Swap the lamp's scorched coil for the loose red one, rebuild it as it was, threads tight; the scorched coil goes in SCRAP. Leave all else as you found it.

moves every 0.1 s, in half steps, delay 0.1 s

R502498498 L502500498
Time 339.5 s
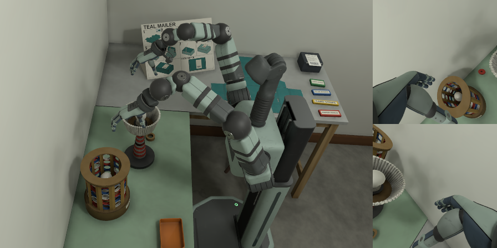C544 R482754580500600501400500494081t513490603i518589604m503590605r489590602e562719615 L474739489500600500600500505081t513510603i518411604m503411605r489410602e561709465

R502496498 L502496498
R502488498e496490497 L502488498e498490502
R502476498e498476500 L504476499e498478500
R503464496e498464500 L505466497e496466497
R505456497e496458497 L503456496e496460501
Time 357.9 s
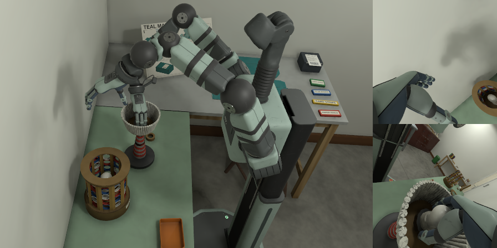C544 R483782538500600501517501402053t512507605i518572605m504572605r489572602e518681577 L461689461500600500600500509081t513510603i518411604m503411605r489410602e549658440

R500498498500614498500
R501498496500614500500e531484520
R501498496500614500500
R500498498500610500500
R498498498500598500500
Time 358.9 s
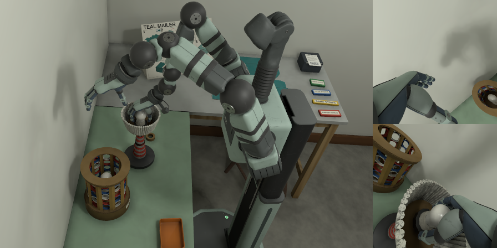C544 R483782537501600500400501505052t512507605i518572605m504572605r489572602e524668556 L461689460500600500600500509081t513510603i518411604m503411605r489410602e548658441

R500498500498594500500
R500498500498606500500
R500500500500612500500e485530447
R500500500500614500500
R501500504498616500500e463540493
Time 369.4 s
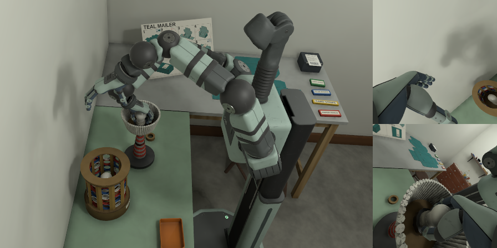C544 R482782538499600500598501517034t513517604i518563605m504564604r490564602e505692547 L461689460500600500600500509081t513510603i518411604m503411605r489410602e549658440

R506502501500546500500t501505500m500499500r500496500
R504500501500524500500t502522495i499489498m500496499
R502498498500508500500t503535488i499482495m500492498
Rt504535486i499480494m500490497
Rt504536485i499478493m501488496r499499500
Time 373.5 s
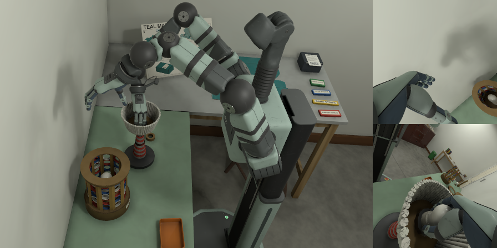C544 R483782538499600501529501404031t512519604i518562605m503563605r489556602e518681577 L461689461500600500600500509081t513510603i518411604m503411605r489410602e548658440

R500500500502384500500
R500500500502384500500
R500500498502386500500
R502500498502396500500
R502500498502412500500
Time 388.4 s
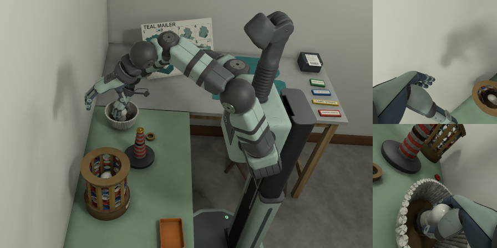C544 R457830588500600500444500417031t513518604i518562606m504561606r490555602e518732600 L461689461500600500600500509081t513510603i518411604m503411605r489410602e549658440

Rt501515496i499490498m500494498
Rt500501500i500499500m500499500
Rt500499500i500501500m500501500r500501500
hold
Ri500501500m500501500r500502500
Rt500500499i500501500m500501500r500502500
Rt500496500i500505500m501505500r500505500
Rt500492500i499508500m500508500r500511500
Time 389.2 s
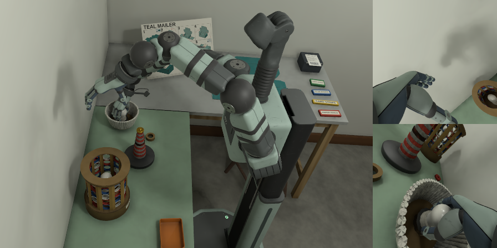C544 R457830588500600500444500417036t513516605i518564606m504563606r490557602e518732600 L461689461500600500600500509081t513510603i518411604m503411605r489410602e549658440

Rt500490500i499509499m500509499r500512500
Rt500490500i500509499m499509499r500514500
Rt500494500i500505500m499505500
Ri500502500
hold
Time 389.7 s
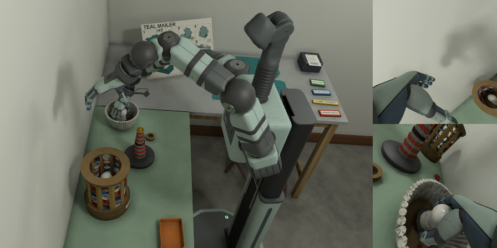C544 R457830588500600500444501417060t513504604i518576605m503575605r490574602e518732600 L461689461500600500600500509081t513510603i518411604m503411605r489410602e549658440

Ri500499500
R502496498
R502494498
R504492499
R504490499
R502490498
R500490498
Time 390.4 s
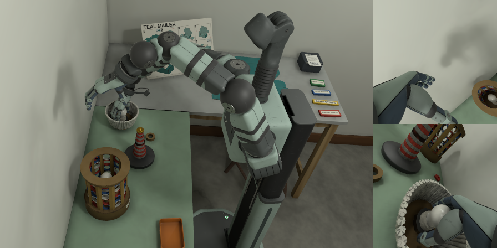C544 R457830588500600500444501417060t513503604i518576605m503576606r490576602e518731600 L461689461500600500600500509081t513510603i518411604m503411605r489410602e549658440

R503486496
R503476496
R502460498
R504442499
R505430495498500498500
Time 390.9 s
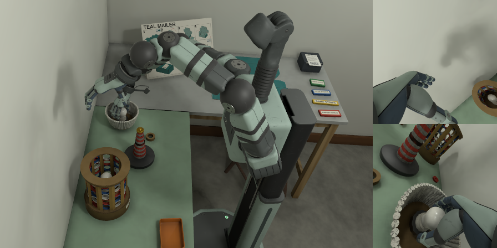C544 R457824588500600501444501417060t513503604i518576605m503576606r490576602e519726601 L461689461500600500600500509081t513510603i518411604m503411605r489410602e549658440

R506424491497504495500
R512430480492508488500
R519440463483516479500
R530460446473526469500
R539480428462534461500
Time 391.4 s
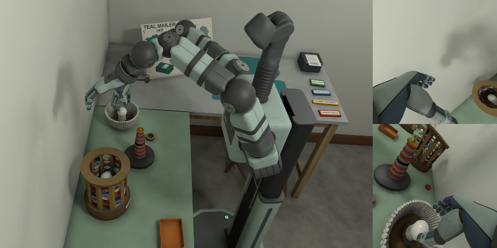C544 R459807584508599494439501421060t513503604i518576605m503576606r490576602e523712604 L461689461500600500600500509081t513510603i518411604m503411605r489410602e549658440

R549498415455540458500
R555510408450544459500
R554512410449544465500
R547510417454540474500
R538506432463534481500
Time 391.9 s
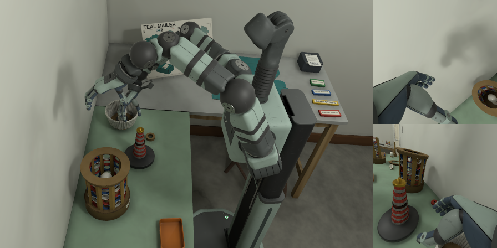C544 R472806562532581450415501447060t513503604i518576605m503576606r490576602e529719610 L461689461500600500600500509081t513510603i518411604m503411605r489410602e549658440

R527502452473524489500
R515500472485514495500
hold
R505498497498500500500
hold
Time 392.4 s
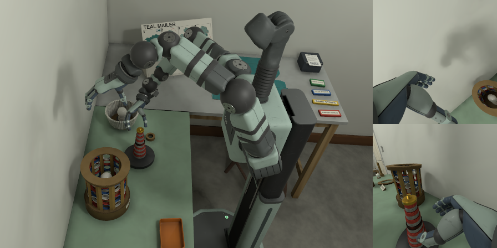C544 R478806550527564429406500465060t513503604i518576605m503576606r490576602e534726613 L461689461500600500600500509081t513510603i518411604m503411605r489410602e548658440

R502498498500500500500
Ri500501500
Rt500497500i499504500m500490497r500496500
Rt500493500i497508500m501473486r500477493
Rt500489499i496511499m501466470r501461475
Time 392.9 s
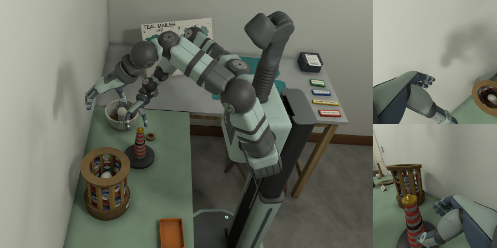C544 R478806550527564428407500464060t513501604i517578605m503569604r490573602e534726613 L461689461500600500600500509081t513510603i518411604m503411605r489410602e548658440

Rt500490499i496509499m502474462r502466460
Rr502483463
hold
Rm500499496
Rr500500497
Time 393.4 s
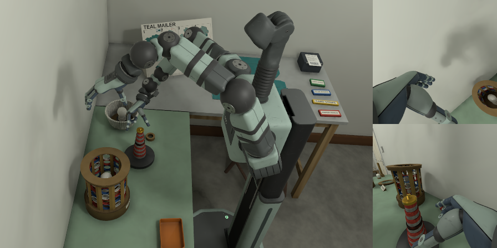C544 R478806550527564428407500464060t512490603i513587604m505537564r492534557e534726613 L461689461500600500600500509081t513510603i518411604m503411605r489410602e548658440

hold
Li499500500m500510501r500506501
Li497500500m500537490r500528499
Li496500500m501549469r501552479
Li496500500m502536462r502547457
Lm501516471r500526460
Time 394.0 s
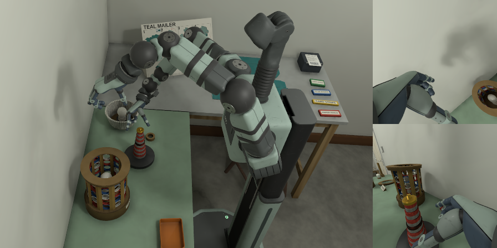C544 R478806550527564428407500464060t512490603i513587604m505537563r492534555e534726613 L461689461500600500600500509065t513510603i514411604m504455585r491453592e548658440

Lm501504488r500505478
Lm500502494r501501493
Lm500500496r501500495
R503500496t500503501i500497501 Lm500500497r501499496
R505502493t500506501i500493501
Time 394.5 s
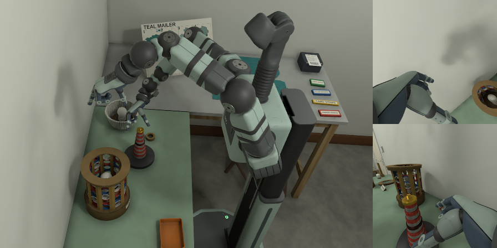C544 R478806550527564428407500464060t512490603i513587604m505537563r492534555e534726613 L461689461500600500600500509061t513511603i513411604m505463563r492467557e548658440

R507506485t500509501i500490501
R508510477t500510501i500490500
R509514471t500510500
R512516468t500510500
R512514468t500503500i500502499
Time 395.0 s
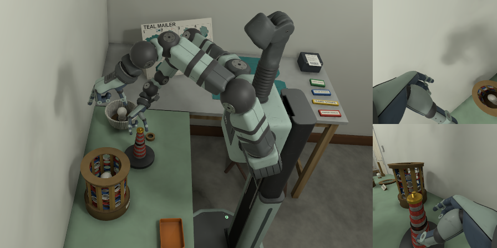C544 R479809545528564428407500464039t513503605i513573606m505536563r492534555e532727612 L461689461500600500600500509061t513511603i513411604m505463562r492466556e548658440

R511510470t500503500i500498500
R511506473t500500499i500499500
R507504481t500505500i500494500m500500499r500500499e495510495
R506502487t500500499i500500499m501500500r500499500e500506500
R506500491t500503500i500497499m501500500r500500501
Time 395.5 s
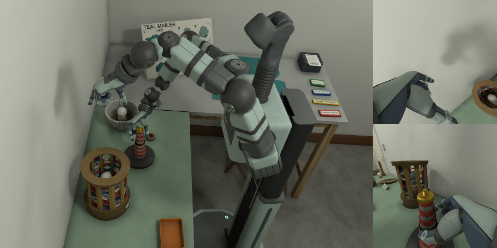C544 R481812539528564428407500464032t513509604i513570606m505537562r492534555e529729610 L461689461500600500600500509061t513511603i513411604m505463562r492466556e548658440

Rt500505500i500495500m500500501r500500501
R503498496t500509500i500491500m499500500
Rt500506500i500495500
Ri500495500
Rt500499500i500499500
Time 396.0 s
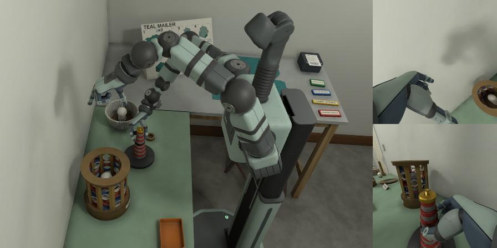C544 R482812538528564428407500464022t513515604i513563605m505536562r492534556e529729610 L461689461500600500600500509061t513511603i513411604m505463562r492466556e548658440

Rt500505499i500494499m500500499r500500499
Rt501511498i501489498m501500497r500500497
Rt501514497i501487497
Rt501513498m500500497
Rt501514497i501486497m500500497r500500498
Rr500500498
Rm500500497r500500498
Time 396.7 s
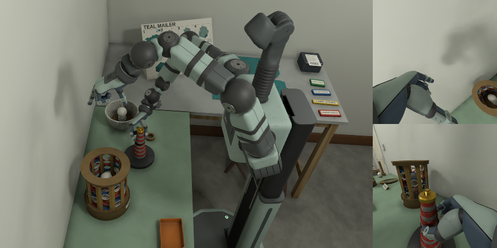C544 R482812538528564428407500464020t513517604i512561605m505537558r492534552e529729610 L461689461500600500600500509061t513511603i513411604m505463562r492466556e548658440

hold
R502500498m500500497r500500498
R502500500
hold
Rm500501499r500501498
hold
L504500499t500499500i500506501
R504498499 L505508505500502500500t500495501i500509501
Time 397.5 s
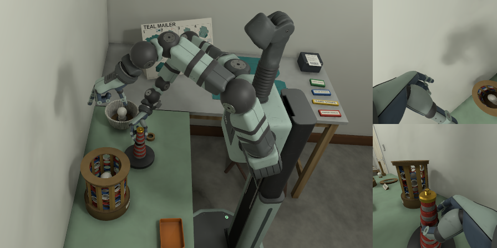C544 R482812538527564428407500464020t513517604i512562605m505537553r492535548e529729610 L461689461500600500600500509061t513511603i513411604m505463562r492466556e548658440

R504494499t500513497i502486497r500501499 L508520512502504500500t500492501i500508501
R502488498 L510542522504508501500t500492501i500506501
R502480498 L516562535506512501500t500494500i500503500
R502468498 L522578548508514499500t500497500i500503500
R502458498 L523590557510516500500t500488501i500513500m500500498r500500498
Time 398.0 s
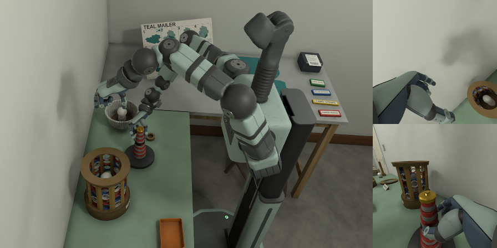C544 R482810538528564428407500464020t512517604i512562605m505537553r492536547e530728611 L463697466500600502600500503046t513501604i513422606m505463562r492466556e548659434

R502450498 L522598561510518500500t500497500i500502500m501500500r499500500
R502444498 L520598562510516500500t500501500i500497500m500500501
R502438498 L520598562512514500500i500493500m500500501r500500501
R502436498498500500500 L520598562513514498500
R502440498 L520598562513514498500t500501500e449542499
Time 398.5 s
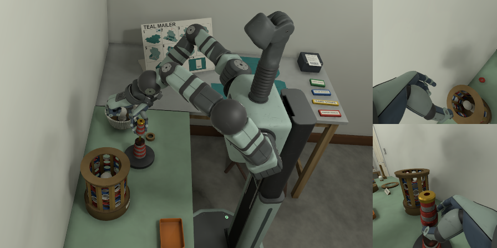C544 R482797538527565429407500464020t512517604i512562605m505537553r492536547e536722615 L468722483501599511599500489041t513498605i513424606m505463562r491466555e541665426

R500444502 L518596562513512498500e446546507
R496450510 L518598562513512498500
R495458517 L518598562513514498500
R491472529 L516600560513514498500
R487484540 L516602558511512498500
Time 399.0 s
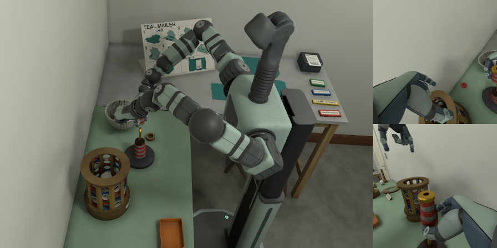C544 R481784541527564428407500464020t512517604i512562605m505537553r492536547e544719618 L472748500505597522597500477043t513499605i513423606m505463562r492466555e528676428

R484496548 L513602553511510498500
R482502556 L512604547513510496500
R481506560 L511608542513510496500
R482506558 L510612536513510496500e456596517
R484506554 L510612536513510496500
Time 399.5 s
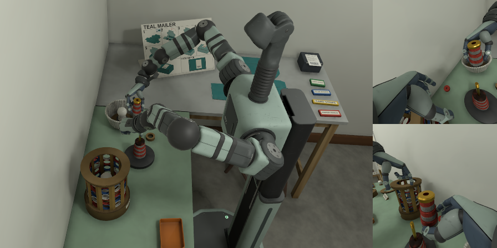C544 R476783554527564428406500465020t512517604i512562605m505537553r492536547e546720619 L475776515511594531595499468043t513499605i513423606m505463562r492466555e516693436

R485504550 L510610534513510496500
R489504543 L509600532513508498500
R490502533 L507586528511506498500
R494500521 L507560519507506497500
R498498512 L506536511504504499500
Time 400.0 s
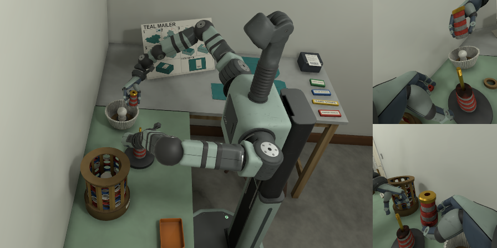C544 R471785567527564428407500465020t512517604i512562605m505537553r492536547e544720618 L477804524517590540592500460043t513499605i513423606m505463562r492466555e509717441

L504516503
hold
L502498498
L502498498
hold
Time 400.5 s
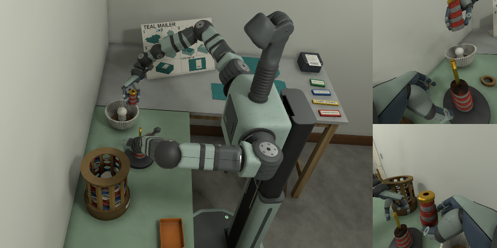C544 R470785568527564428407500464020t512517604i512562605m505537553r492536547e544719618 L477809526518589541591500459043t513499605i513423606m505463562r492466555e508722443

hold
hold
hold
hold
R504496499 L505496497
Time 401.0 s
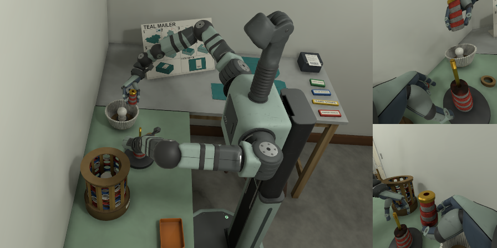C544 R470785568527564428407500464020t512517604i512562605m505537553r492536547e544719618 L477809526519589541591500459043t513499605i513423606m505463562r492466555e508722443

hold
hold
hold
L504500503t500498500i500502500
L505502507t500496500i500503500
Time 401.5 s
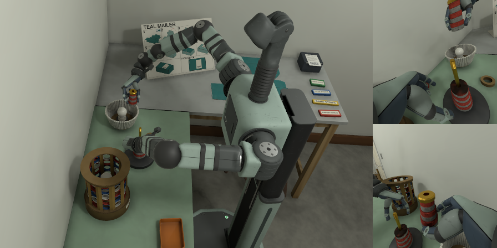C544 R470785568527564428407500464020t512517604i512562605m505537553r492536547e544719618 L477809526518589541591500459043t513499605i513423606m505463562r492466555e508722442

L509508518i500503500
L512512524t500497500i500503500
L515512531t500497500i500503500m500500499
L513512531500500498500t500501500i500500499m499500500
L513510529t500501500i500500499m500500501
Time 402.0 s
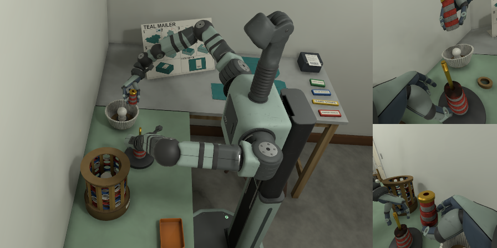C544 R470785568527564428407500464020t512517604i512562605m505537553r492536547e544719618 L479811530519589541591500459037t513495605i513427606m505463562r492466555e508724447

L512508522t500495500i500505500m500500499r500500499
L511504516t500499500i500500501m501500500r500501500
L510502512t500501500i500502501r500500501
L507500507t500499500i500504500r500500501
L505500505t500494500i500507500
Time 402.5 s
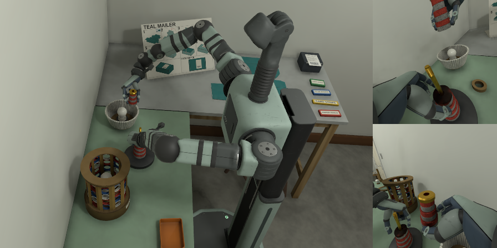C544 R470785568527564428407500464020t512517604i512562605m505537553r492536547e544719618 L482813538520589541591499459035t513493605i513429606m506463562r492467555e509727452

Lt500491500i500504500
Lt500499500i500501500m499500500
Lt500499499i500505499m499500499r500500499
Lt500496499i501509498m500500497r500500497
Lt500492499i501512498
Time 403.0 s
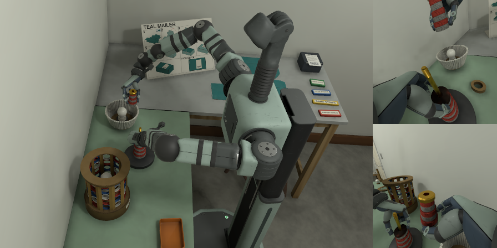C544 R470785568527564428407500464020t512517604i512562605m505537553r492536547e544719618 L482813538519589541591499459027t513488605i513434606m505463562r492466556e509727453

Lm500500497r500500497
Lt500490499i501514498m500500497r500500498
L505494497r500500498
L505488497m500500497r500500498
L505476497t501491499r500500498e499492494
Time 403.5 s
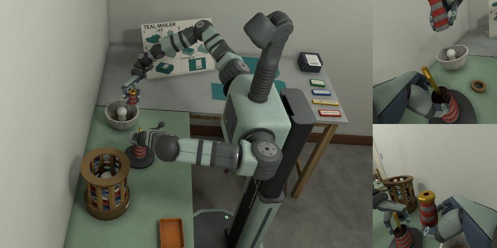C544 R470785568527564428407500464020t512517604i512562605m505537553r492536547e544719618 L482813538519589541591499459024t513486604i512436605m505463557r492466552e509727453

L503462496m500500498r500500498
L503446496m500500498r500499498
L504436499
L504428499
L504424499m500499499r500499499
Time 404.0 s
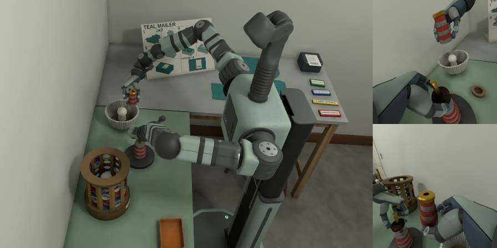C544 R470785568527564428407500464020t512517604i512562605m505537553r492536547e544719618 L482803538519589541591499459024t513486605i512436605m505463554r492465549e509720451

L505424497502500500500
L506428491
L514438476500504500500
L523452459500508500500e508466455
L537468437500514500500e508476430
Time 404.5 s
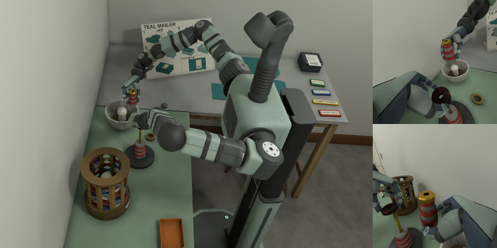C544 R470785568527564428407500464020t512517604i512562605m505537553r492536547e544719618 L483785537520589541591500458025t513487605i512437605m505462553r492464548e511706446

L547484417500518500500t500489498i502512498r500499499
L553498404500520500500
L556510398500520500500
L552520397500518498500
L544532398500516498500e531524404
